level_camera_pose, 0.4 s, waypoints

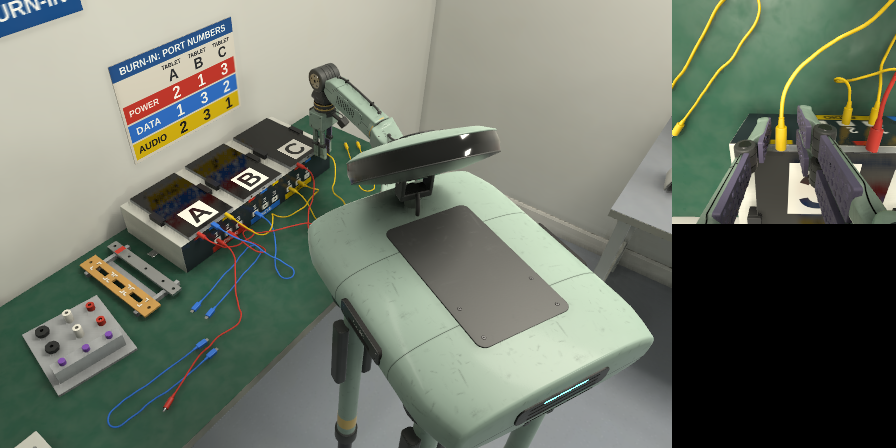R -24 1004 1451, 0 100 0, -61 0 -79, 26. Base. Camera 1125, 1 67 74, 100 -1 0
R494751613500600500439500421026 B500500500

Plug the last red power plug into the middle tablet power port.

R488744594500600501451501413026
